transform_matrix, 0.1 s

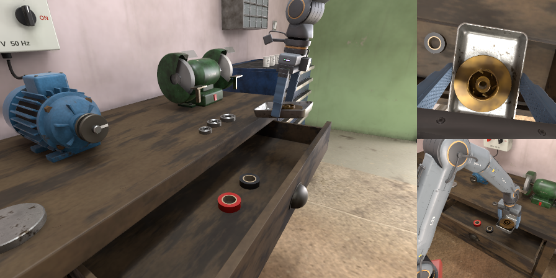R 528 318 204, 10 10 -99, 72 -69 0, 109. Camera -143 657 409, 91 -13 -39, -16 -99 -5
matrix: 0.687 0.721 0.096 0.528 0.713 -0.693 0.104 0.318 0.142 -0.003 -0.990 0.204; gripper: 0.109

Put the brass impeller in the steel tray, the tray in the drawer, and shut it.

matrix: 0.704 0.708 0.051 0.523 0.706 -0.706 0.056 0.301 0.076 -0.003 -0.997 0.190; gripper: 0.093
